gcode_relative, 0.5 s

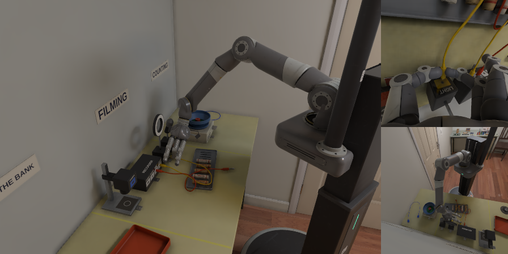R 584 356 23, -20 46 -86, -66 59 47, 4, tips 0 -17 157, 30 94 176, 0 11 159, -30 94 177. Base. Camera -378 960 834, 70 -52 -49, -60 -80 -1

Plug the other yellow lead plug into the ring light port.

G91 G1 X2.1 Y2.0 Z0.4 A0.0 B0.0 C0.0 S0.0
